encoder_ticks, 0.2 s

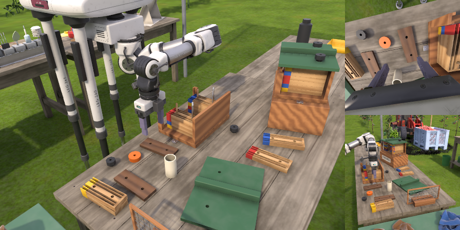R joints -31 107 81 125 71 88 83, 554 -215 135, 0 0 -100, -3 100 0, 76. Torso joints 571. Base. Camera 1127 -766 672, -55 64 -53, 77 63 -5
1695,3265,2966,3471,2856,3046,2992,76,571,0,0,2048

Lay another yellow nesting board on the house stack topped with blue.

1807,3258,3010,3404,2879,3030,2947,76,571,0,0,2048
